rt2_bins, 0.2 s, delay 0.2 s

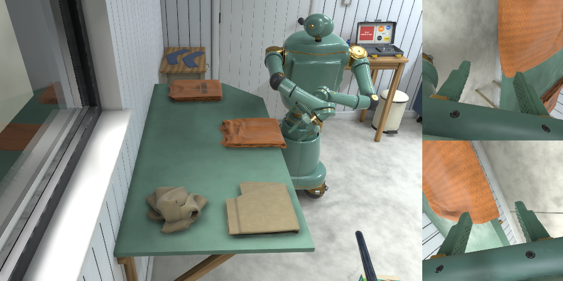R 559 -163 47, -2 -67 -75, 15 74 -66, 62. L 389 -152 53, -2 -67 -75, -16 -73 66, 62. Base. Camera 2117 -575 1039, -83 -2 -55, -2 100 0

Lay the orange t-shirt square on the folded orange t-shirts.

0 129 125 124 117 136 140 104 128 119 125 117 136 141 104 128 128 128
